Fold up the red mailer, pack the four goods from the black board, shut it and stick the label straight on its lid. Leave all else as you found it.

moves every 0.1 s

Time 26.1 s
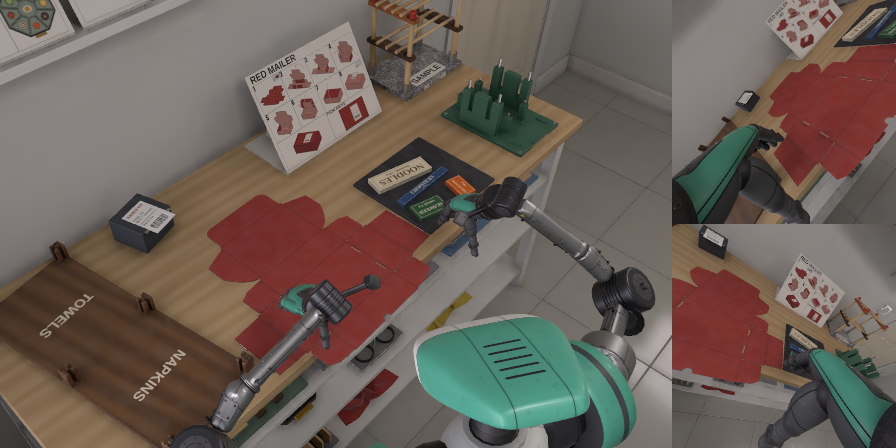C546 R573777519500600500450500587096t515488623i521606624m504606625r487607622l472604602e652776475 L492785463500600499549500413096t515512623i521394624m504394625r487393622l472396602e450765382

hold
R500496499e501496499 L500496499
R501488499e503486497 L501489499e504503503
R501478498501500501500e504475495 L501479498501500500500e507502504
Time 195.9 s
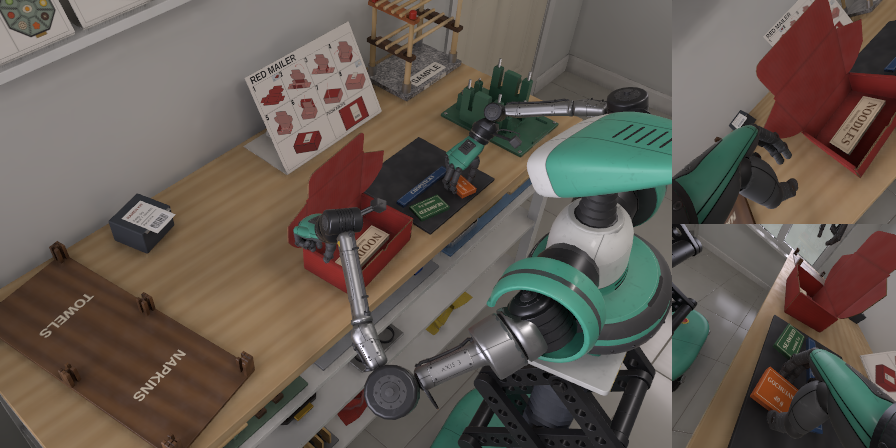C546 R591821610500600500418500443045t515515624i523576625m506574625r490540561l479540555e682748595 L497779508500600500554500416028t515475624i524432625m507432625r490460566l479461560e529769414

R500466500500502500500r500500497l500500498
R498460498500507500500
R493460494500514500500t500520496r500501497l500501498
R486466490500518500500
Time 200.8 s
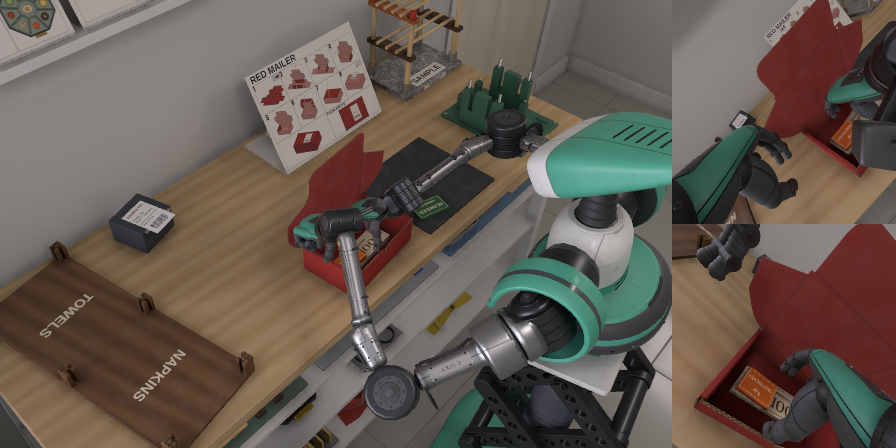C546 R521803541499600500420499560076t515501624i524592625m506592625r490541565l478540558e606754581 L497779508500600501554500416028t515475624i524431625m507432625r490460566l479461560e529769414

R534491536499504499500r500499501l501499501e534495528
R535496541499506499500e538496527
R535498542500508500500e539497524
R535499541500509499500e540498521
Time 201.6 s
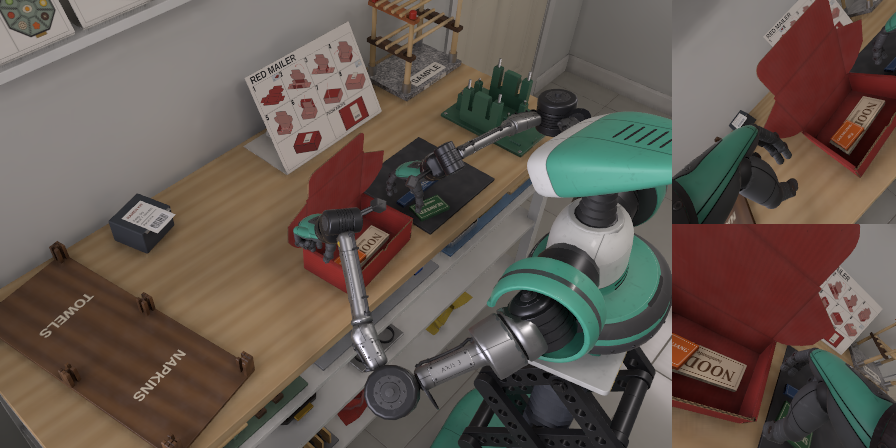C546 R551801574499600500435500576076t515501624i524592625m506592625r490540566l479539559e640752598 L497779508500600501554500416028t515475624i524431625m507432625r490460566l479461560e530769414

R539503536500509499500
R539503534500508499500
R536503530500508499500e540492502
R528503523500509500500
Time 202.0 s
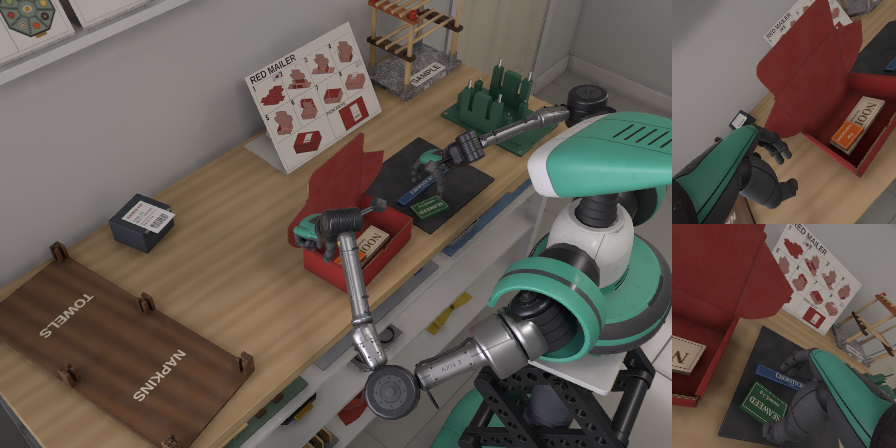C546 R566802588499600500445500583076t515501624i524592625m506592625r490540566l479539559e658750600 L497779508500600500554500416028t515475624i524432625m507432625r490460566l479461560e530769414

R517502515500507500500
hold
R502500502
R500500500
hold
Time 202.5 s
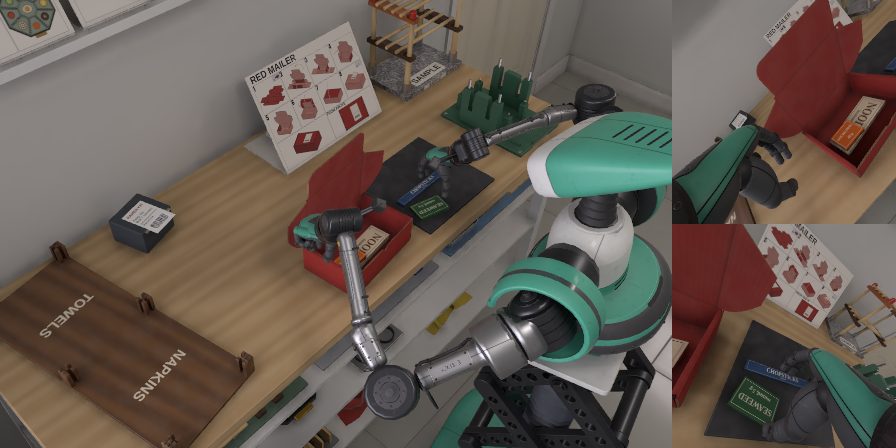C546 R569803590499600500448500586076t515501624i524592625m506592625r490540566l479539559e663749600 L497779508500600500554500416028t515475624i524432625m507432625r490460566l479461560e529769414

R501511500
R503530501
R503542501500499500500
R502540501500498500500
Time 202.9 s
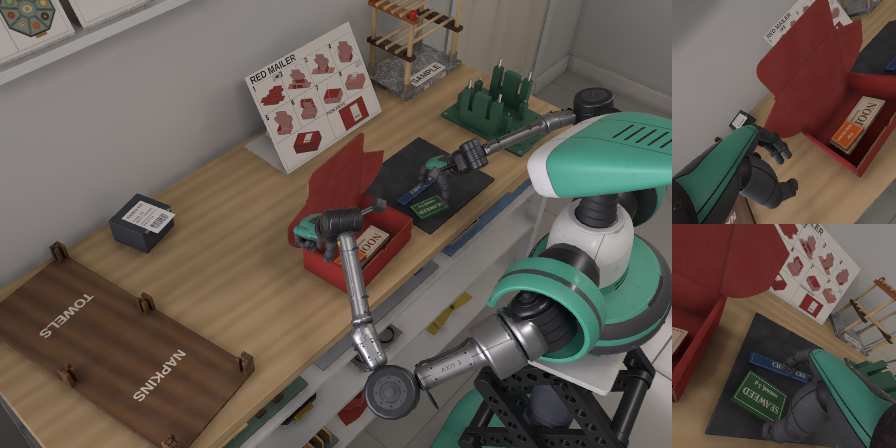C546 R570813591500600499448500585076t515501624i524592625m506592625r490540566l479539559e663752600 L497779508500600500554500416028t515475624i524432625m507432625r490460566l479461560e529769414

R501531501
R501523500
R500515499
hold
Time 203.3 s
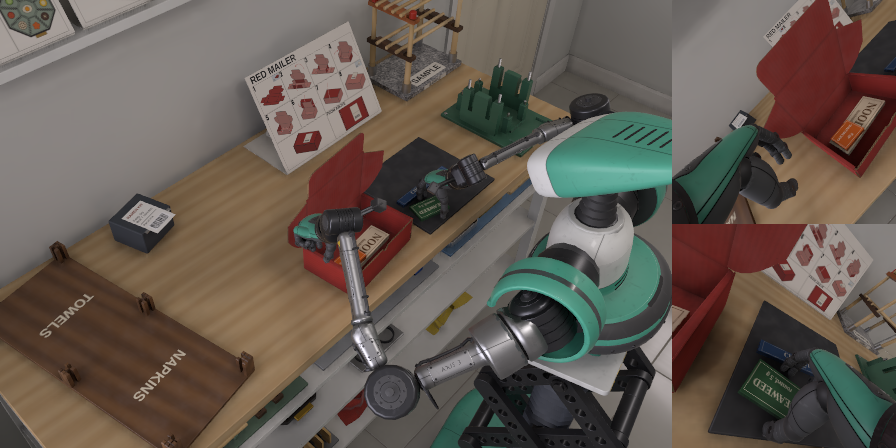C546 R570823591500600500447500585076t515501624i524592625m506592625r490540566l479539559e662756599 L497779508500600500554500416028t515475624i524431625m507432625r490460566l479461560e529769414

hold
hold
Rt500505500i500495500m500495500
hold
Ri500495500
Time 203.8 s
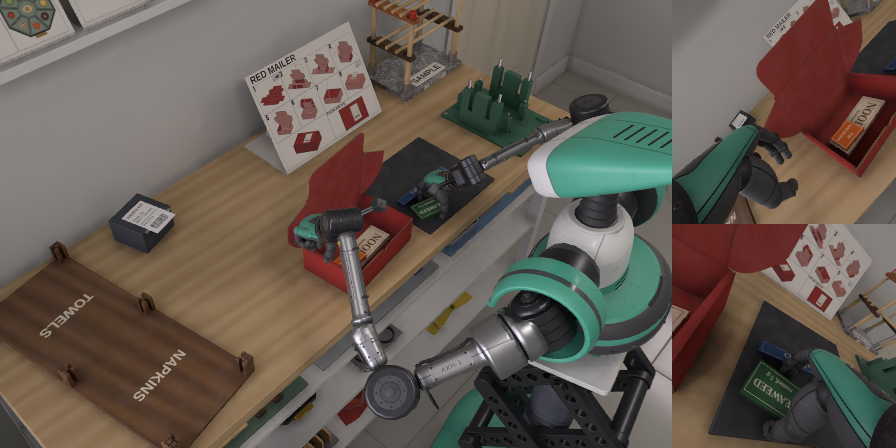C546 R570824591499600500447500585071t515503624i524588625m506590625r490540566l479539559e662756599 L497779508500600500554500416028t515475624i524431625m507432625r490460566l479461560e529769414

Rt500506500i500495500m500495500
Rt500506500i500495500m500495500
Rt500506500i500495500
Rt500506500i500495500m500495501
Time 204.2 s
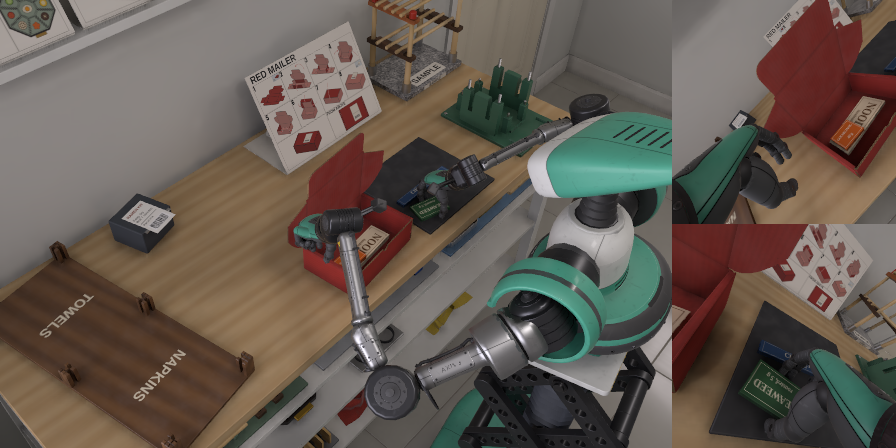C546 R570824591499600500447500585064t515506624i524582625m506587625r490540566l479539559e662756599 L497779508500600500554500416028t515475624i524431625m507432625r490460566l479461560e529769414

Rt500506500i500495500m500495501
Rt500506500i500495500
Rt500506500i500495500m500495500
Rt500501500i499500500
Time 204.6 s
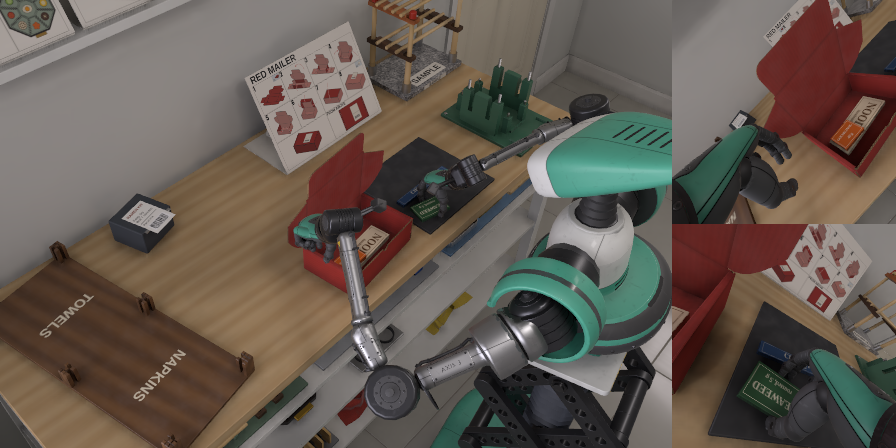C546 R570823591499600500447499585059t515509624i524579626m506585625r490540566l479539559e662756599 L497779508500600500554500416028t515475624i524431625m507432625r490460566l479461560e529769414

Rm500495500
Rm500495500
R501503500500500499500m500495500
hold
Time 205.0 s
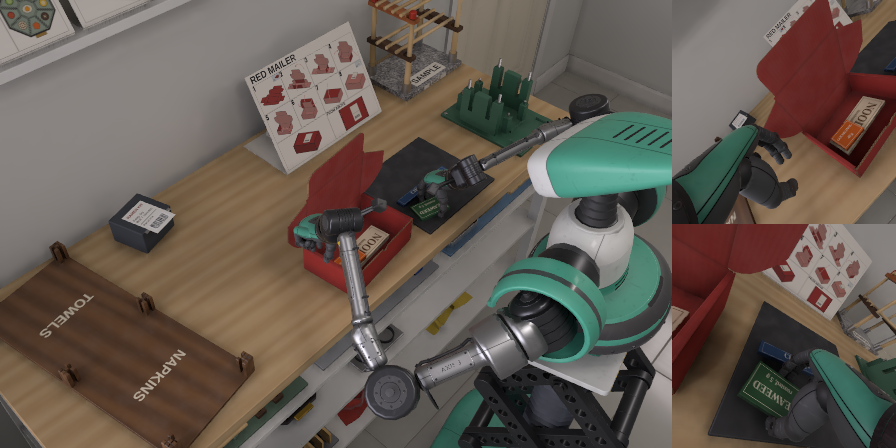C546 R570823591499600500447499585057t514508624i523580625m506581625r490540566l479539559e662756599 L497779508500600500554500416028t515475624i524431625m507432625r490460566l479461560e529769414

R502503499m500495500
Rm500495500
hold
Rt501506501i500498500m500498500
Rt501514500i500494500m500495499r500500498l500500498
Rt501521498i500491499m500492498r500500497
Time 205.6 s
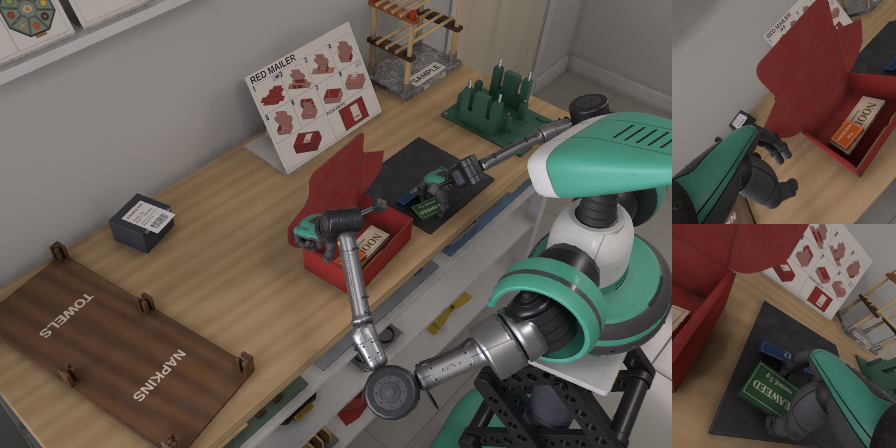C546 R570823591500600500447500585054t515510625i524580626m506579625r490540565l479539558e662756599 L497779508500600501554500416028t515475624i524432625m507432625r490460566l479461560e529769414

R501503500t501521498i499490499m500491498l501500497
R501497500t501521497i499489498m500491498r500500497
R500487501500499500500m500490498r500500497l501501498
R499471501500496500500l501500498e506486502
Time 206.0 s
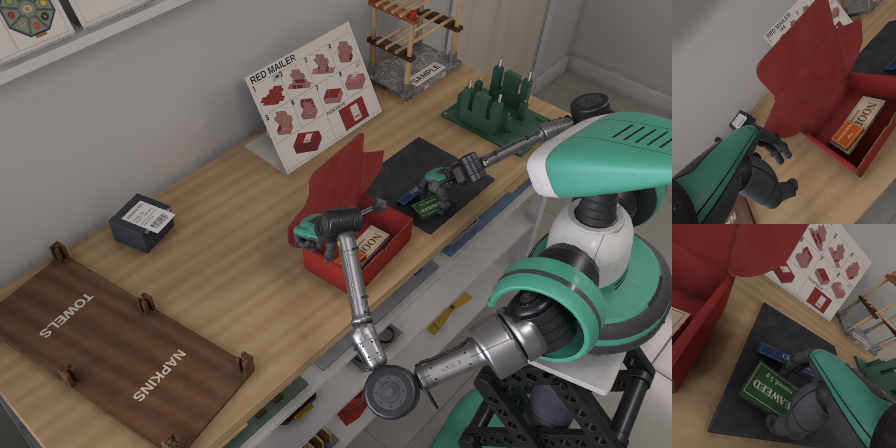C546 R570822591500600500446500584052t515512624i524579625m506579625r490540562l479539556e663755599 L497779508500600500554500416028t515475624i524432625m507432625r490460566l479461560e529769414

R499457499500492500500r500500497l500500498
R496451493500489500500
R489455484500487500500i499490499r500501497l500500498
R479466475500487500500
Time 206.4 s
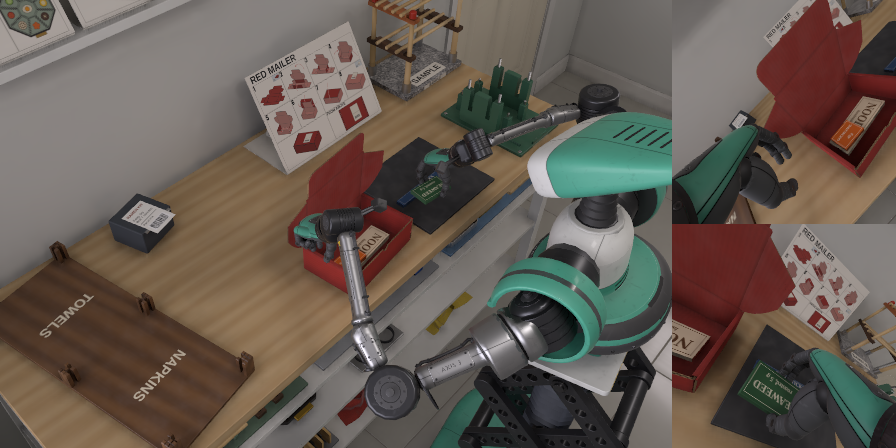C546 R567801587500600500433500574052t515511624i524579625m506578625r490541558l479539553e665749600 L497779508500600500554500416028t515475624i524431625m507432625r490460566l479461560e529769414

R469480468500487500500
R462491466500488500500r500501498l500501499e459501501
R459497467500489500500e455502498
R459500468500491500500e452503494
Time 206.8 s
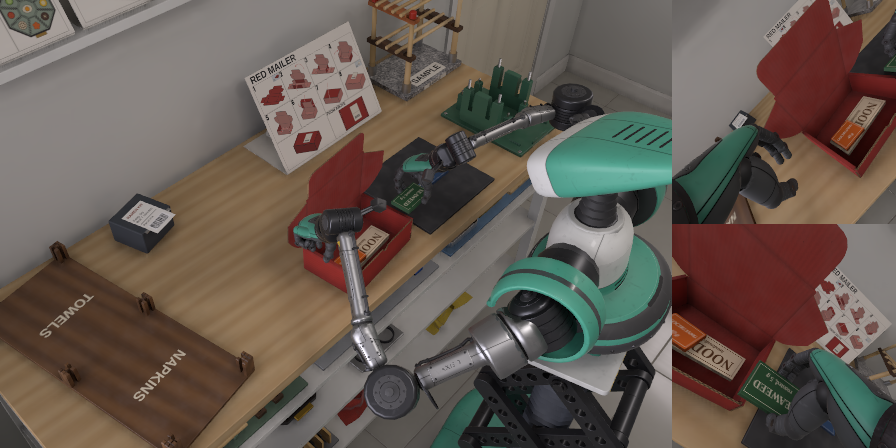C546 R551798573500600500421500562052t515512624i524579625m506578625r490542557l479540552e649749600 L497779508500600500554500416028t515475624i524432625m507432625r490460566l479461560e529769414

R459504468r499501499l500501499e450505490
R460506467
R461508466
R468518475
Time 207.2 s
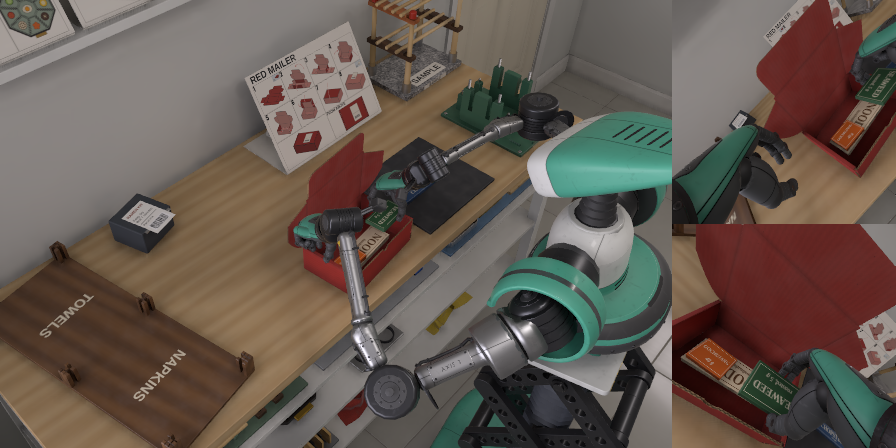C546 R535801559501600500420501560052t515512624i524579625m506578625r490542556l478541551e628752595 L497779508500600500554500416028t515475624i524431625m507432625r490460566l479461560e529769414

R478533492
R487542505e493515493
R491540509e497513495
R493531508
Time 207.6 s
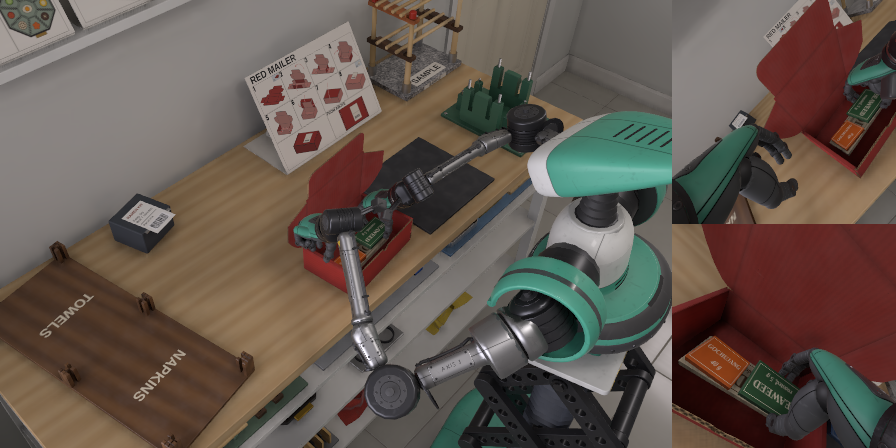C546 R528817560501600500420500560052t515512624i524579625m506578625r490542556l478541551e621757590 L497779508500600500554500416028t515475624i524432625m507432625r490460566l479461560e530768414

R496524504
R499516502t501510499i500495499m500495499
Rt501500500i500499500m500499500
Rt500499500i500501500m500501500
